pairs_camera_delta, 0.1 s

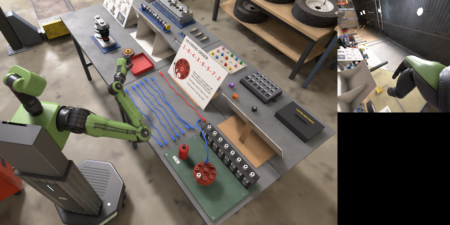R -228 -304 1442, 50 -40 77, -24 -91 -32, 16, tips 15 25 124, 15 68 125, 6 44 75, -10 40 66. Base. Camera 2113, 0 -58 -81

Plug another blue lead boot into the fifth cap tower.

position x=+1 y=-2 z=+4 rotation rx=-0.3 ry=-0.1 rz=+0.0 grip=-1 thumb thumb_x=+0 thumb_y=+1 thumb_z=+0 index index_x=+0 index_y=+0 index_z=+0 middle middle_x=+0 middle_y=+0 middle_z=-1 ring ring_x=+0 ring_y=+0 ring_z=+0 | base forward=-19 left=+0 turn_left=+0.3
